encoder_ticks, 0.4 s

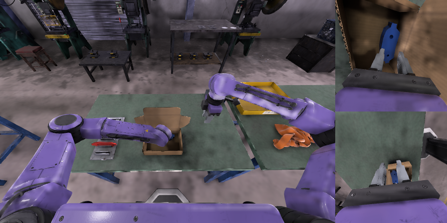R joints 101 54 84 110 -47 -110 1, 475 -201 241, 0 0 -100, -100 -2 0, 31. L joints 80 27 75 116 -106 -95 37, 455 31 88, 47 1 -88, 88 1 47, 37. Torso joints 813. Base. Head 0 50. Camera 127 0 705, 64 0 -77, 0 -100 0
3197,2657,3004,3297,1510,795,2055,31,2963,2360,2904,3365,837,965,2467,37,813,0,0,2048,2049,2617

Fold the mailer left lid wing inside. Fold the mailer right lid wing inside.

3198,2656,3004,3297,1510,794,2057,31,3052,2536,2975,3485,1042,934,2359,34,813,0,0,2048,2051,2617
